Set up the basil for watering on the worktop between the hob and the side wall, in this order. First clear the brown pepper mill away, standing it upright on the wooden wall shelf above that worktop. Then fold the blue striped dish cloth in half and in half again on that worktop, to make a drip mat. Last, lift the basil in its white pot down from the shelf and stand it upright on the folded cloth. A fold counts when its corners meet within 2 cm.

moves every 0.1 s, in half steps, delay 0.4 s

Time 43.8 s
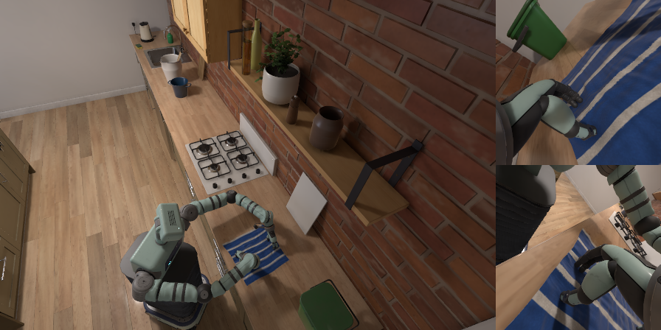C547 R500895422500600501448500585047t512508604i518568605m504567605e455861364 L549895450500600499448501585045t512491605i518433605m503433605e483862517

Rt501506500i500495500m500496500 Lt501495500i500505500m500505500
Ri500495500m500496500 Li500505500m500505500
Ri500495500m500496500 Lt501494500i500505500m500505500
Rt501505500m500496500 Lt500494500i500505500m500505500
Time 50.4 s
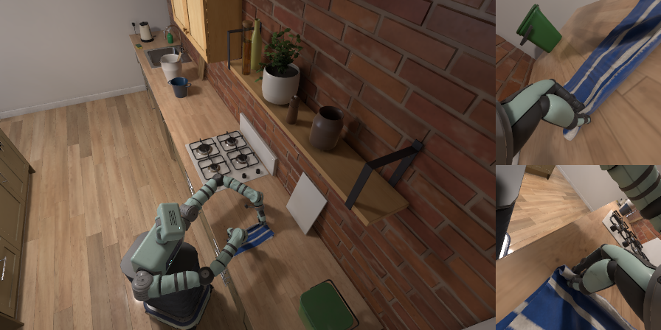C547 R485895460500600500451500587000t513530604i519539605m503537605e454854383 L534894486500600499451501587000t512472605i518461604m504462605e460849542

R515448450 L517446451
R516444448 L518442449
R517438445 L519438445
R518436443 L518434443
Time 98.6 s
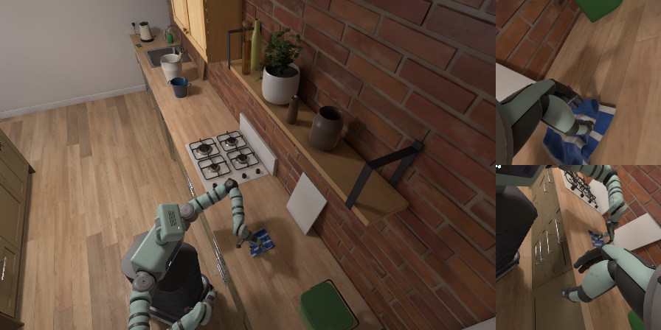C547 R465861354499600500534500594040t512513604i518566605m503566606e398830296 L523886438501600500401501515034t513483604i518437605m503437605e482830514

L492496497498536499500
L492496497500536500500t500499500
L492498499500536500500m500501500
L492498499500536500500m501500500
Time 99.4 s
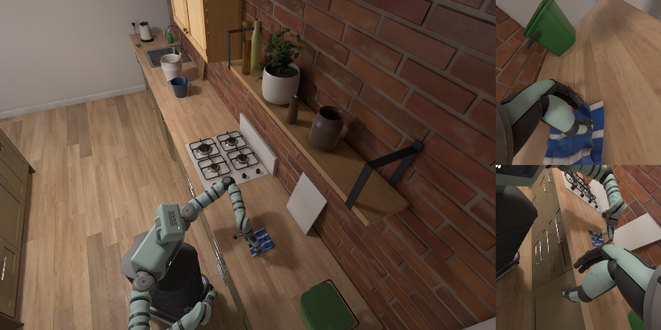C547 R465861354499600500534500594040t512513604i518566605m503566606e398830296 L521886437501600499423501564033t513483604i518438605m503438605e477833522

L492498497500536500500m500501500
L492498497500534500500t500501500m500501500e506504494
L492496497500532500500
L492498499500530500500
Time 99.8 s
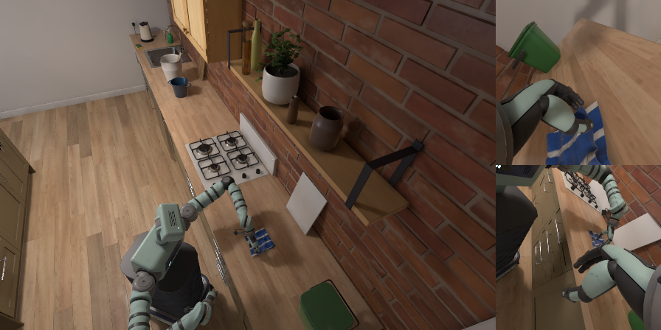C547 R465861354499600500534500594040t512513604i518566605m503566606e398830296 L519886436501600499444501583029t513481605i518440605m503439605e477834524

L492506499500522500500
L496510499500514500500
L498518499500508500500
L497520501
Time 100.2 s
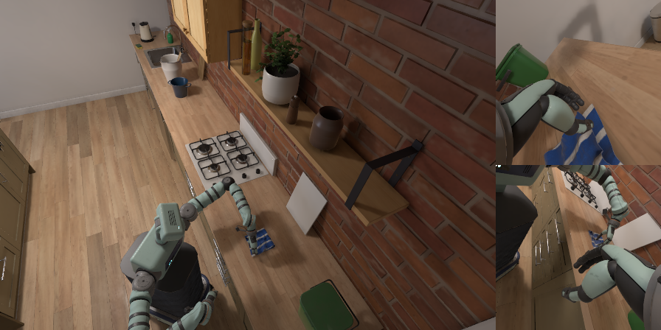C547 R465861354499600500533500594040t512513604i518566605m503566606e398830296 L518886436500600499467501594029t513481605i518441605m503440605e478835523

L497512501
hold
hold
hold
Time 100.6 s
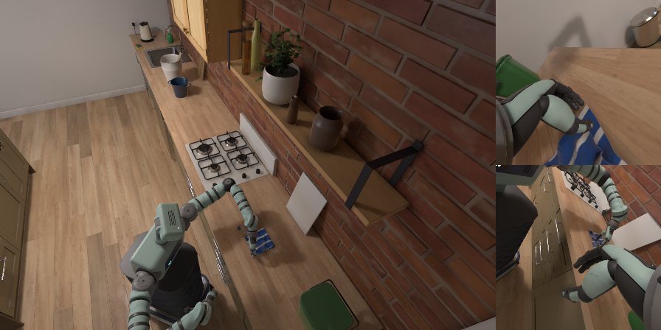C547 R465861354499600500533500594040t512513604i518566605m503566606e398830296 L517889435500600499479501598029t513481605i518441605m503440605e479838522

L497502501500506500500
L497508501500510500500
L495512502500510500500
L495512502500510500500
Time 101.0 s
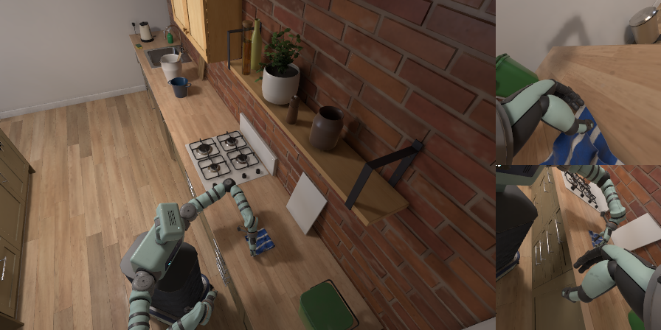C547 R465861354499600500534500594040t512513604i518566605m503566606e398830296 L517891436500600499479501598029t513481605i518441605m503440605e479838522

hold
L497498501500502500500
hold
hold
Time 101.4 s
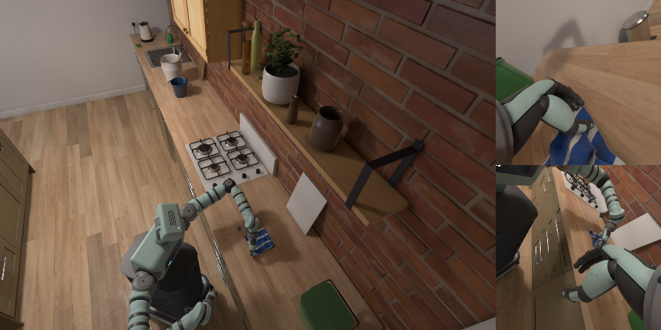C547 R465861354499600500534500594040t512513604i518566605m503566606e398830296 L517894436500600499487501599029t513481605i518441605m503440605e479840522

hold
L498504499
L498508499
L497508501
hold
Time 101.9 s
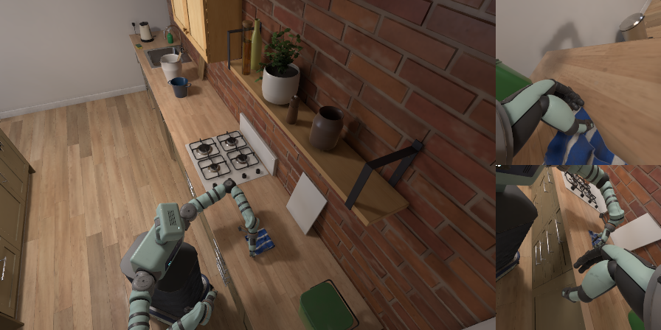C547 R465861354499600500534500594040t512513604i518566605m503566606e398830296 L517894436500600499488501599028t513481605i518441605m503440605e479841522

hold
Lt501497500i500503500m500502500
Lt501495500i500505500m500504500
Lm500504500
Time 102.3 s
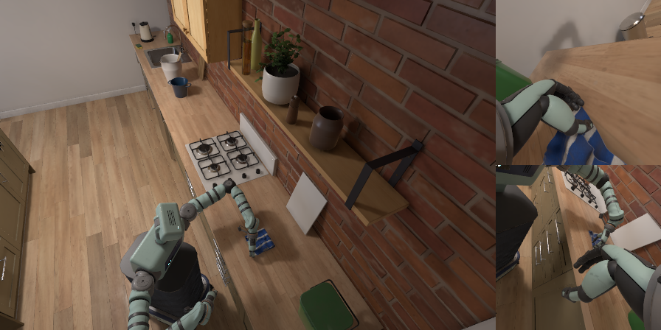C547 R465861354499600500533500594040t512513604i518566605m503566606e398830296 L517895436500600499488501599028t512481604i518441605m503440605e480841522

Li500505500m500504500
L500508500t501498500i500505500m500504500
Lt501501500i500505500m500504500
Li500505500m500504500
Li500505500m500504500
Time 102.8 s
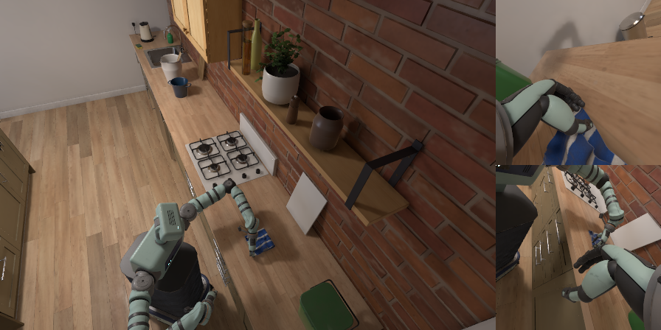C547 R465861354499600500533500594040t512513604i518566605m503566606e398830296 L517895436500600500488500599024t512480604i518445605m503443605e480841522

Li500505500m500504500
Li500506500m500504500
Li500506499m500504500
Li500506499m500504500
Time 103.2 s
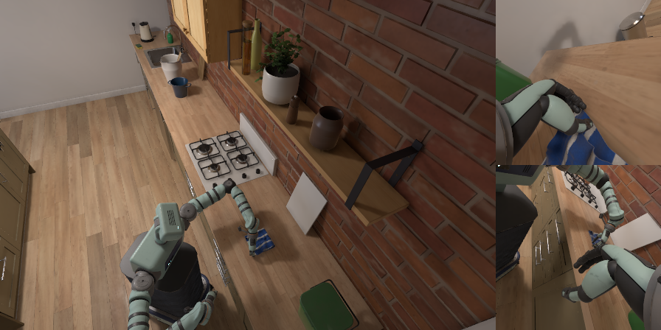C547 R465861354499600500534500594040t512513604i518566605m503566606e398830296 L517895436500600500488500599018t513480604i518451605m504448605e480841522

Li500506498m500504500
Li500504499m500504500
Lm500504500
Lm500504501
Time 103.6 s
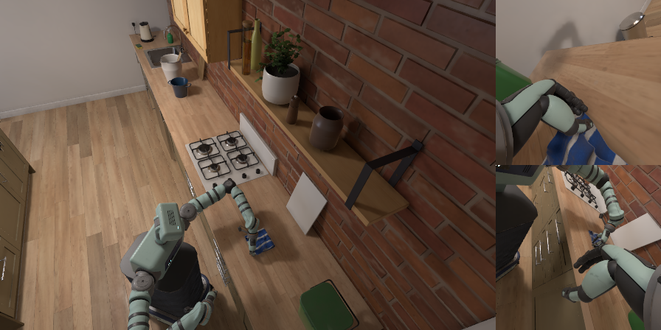C547 R465861354499600500534500594040t512513604i518566605m503566606e398830296 L517895436500600499488501599013t513480604i518457605m504453605e480841522

Lm500504501
Lt500497500
Lt501490499i499505498m500501499
Lt501482496i499509496m500502498
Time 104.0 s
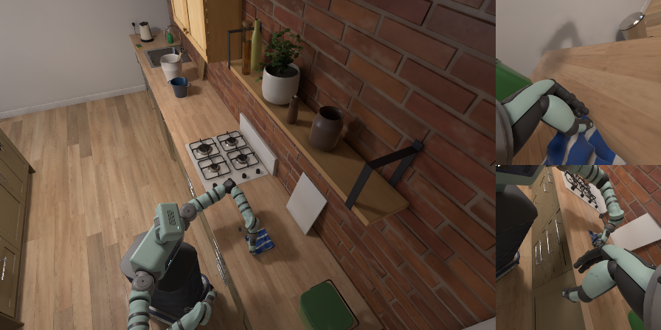C547 R465861354499600500534500594040t512513604i518566605m503566606e398830296 L517895436500600499488501599009t513480604i518461604m504457605e480841522

Lt502478494i498511494m500504497
hold
Li500510495
hold
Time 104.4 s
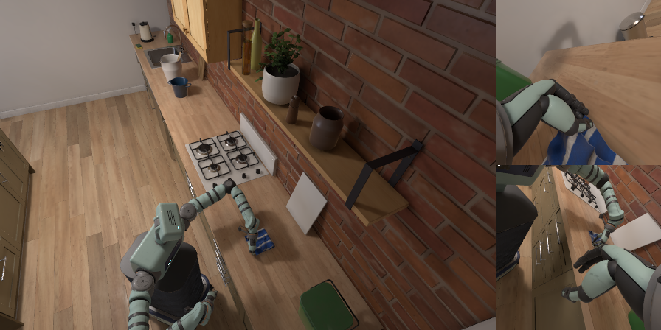C547 R465861354499600500534500594040t512513604i518566605m503566606e398830296 L517895436500600499488501599002t513477604i517464603m504461605e480841522

Lt502485495i499507496m501505498
L497504501
L499494502t503484495
L501484503
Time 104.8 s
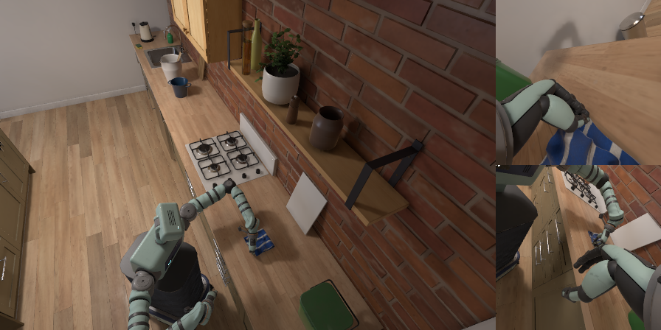C547 R465861354499600500534500594040t512513604i518566605m503566606e398830296 L517895436500600499488501599000t512471603i517466602m503462604e480841522

L503474503
L503466503
L506464506t503484494
L510464508m502506497
L510468508
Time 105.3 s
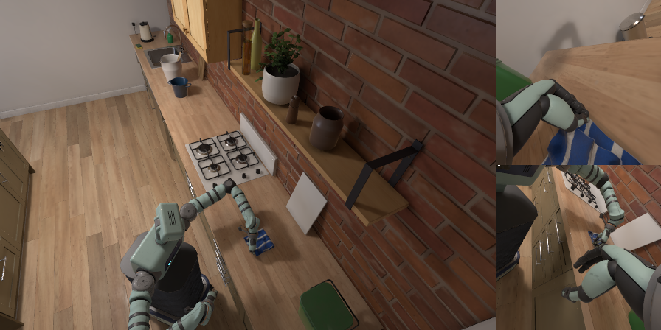C547 R465861354499600500534500594040t512513604i518566605m503566606e398830296 L517894436500600499488501599000t512471603i517466602m502462604e480841522

L511474506
L505484504
hold
hold
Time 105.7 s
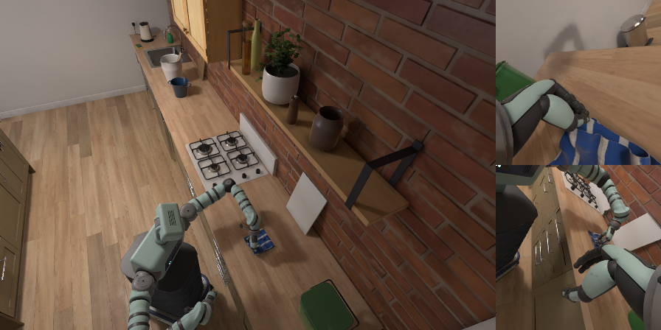C547 R465861354499600500534500594040t512513604i518566605m503566606e398830296 L519887437500600499488501599000t512471604i517466603m503462605e479838522

hold
hold
L490506499
L483516500
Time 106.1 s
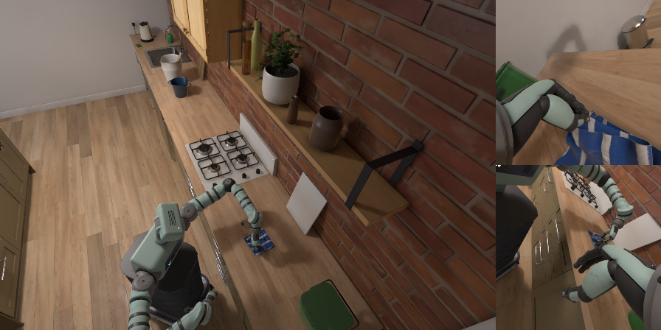C547 R465861354499600500533500594040t512513604i518566605m503566606e398830296 L521883438500600499488501599000t512471604i517466602m504462605e479837522

L478524501
L477526498
L482526498
L487524500
L492522499
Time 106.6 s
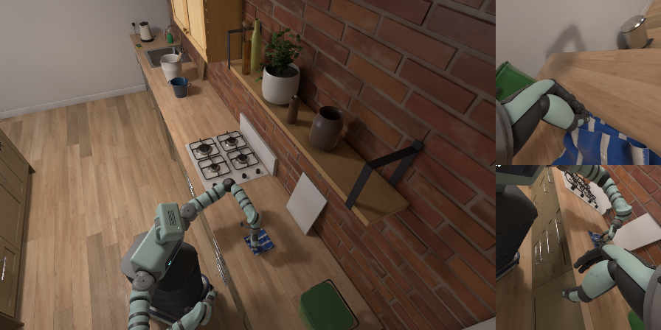C547 R465861354499600500534500594040t512513604i518566605m503566606e398830296 L519885438500600499488501599000t512471604i517466602m504462605e478838523

L496520501t502485495m500506497
L496510499t502490497i500501499m500500499
Lt501501500i501488503m499488501
Lt501508501i502477503m500483501
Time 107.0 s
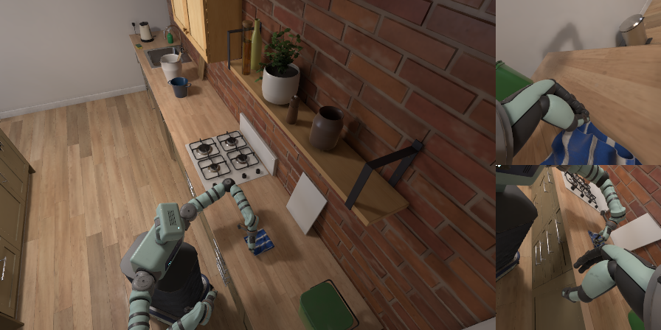C547 R465861354499600500534500594040t512513604i518566605m503566606e398830296 L515892438500600499488501599000t512471604i517466602m504462605e478840524

Lt501511501i501479502m500485500
Lt500509501i500484501m500485500
Li499493500m500487499
L497498501m500489499
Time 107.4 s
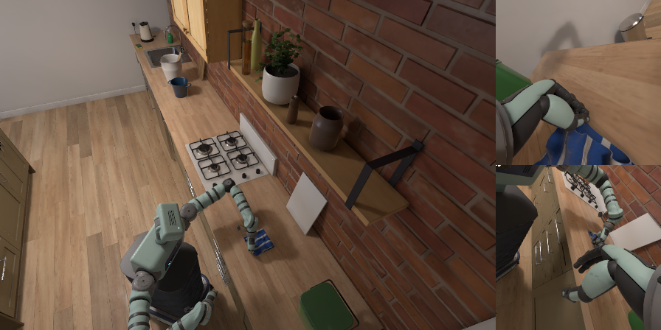C547 R465861354499600500533500594040t512513604i518566605m503566606e398830296 L515894437500600499488501599000t512470603i517460604m503457605e478841524

Lm500496500
Lm500503501
Lm500505501
Lt500495499i500503499m500499500
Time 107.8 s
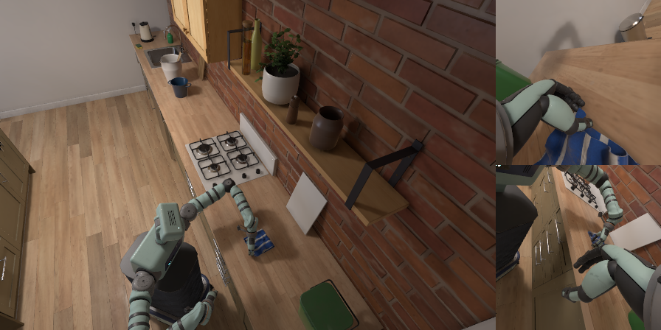C547 R465861354499600500534500594040t512513604i518566605m503566606e398830296 L515895437500600499488501599026t513480605i518441606m503441605e478841524

L499496502t501490498i500506499m500498500
Lt501489498i500507499m500499500
L498496499
Lt500497500i500502500
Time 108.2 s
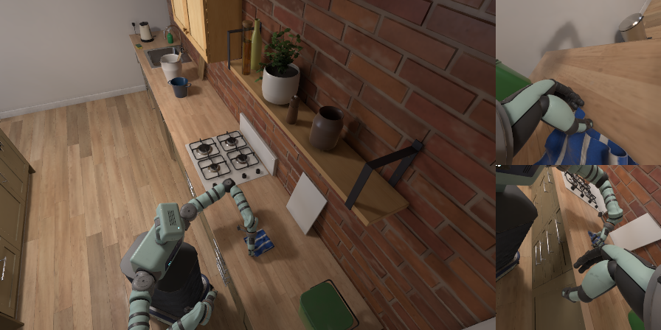C547 R465861354499600500534500594040t512513604i518566605m503566606e398830296 L515895438500600499488501599027t513480605i517441605m503439605e478841524

L498494499t500500501
L497484501t499502501i500499500
L497476501
L497470501t500504500i500498500m500501500
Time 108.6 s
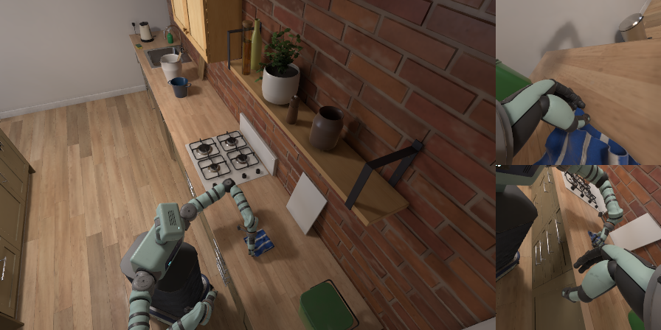C547 R465861354499600500534500594040t512513604i518566605m503566606e398830296 L515894438500600499488501599014t514470603i517448604m503438605e478841524

L498464499t500507501i500496501m500502500
L500454500500498500500t500513501i500490501m500498500
L499448502500492500500t500507501i500495501m500501501
L501462503500482500500t500508500i500493500m500497500
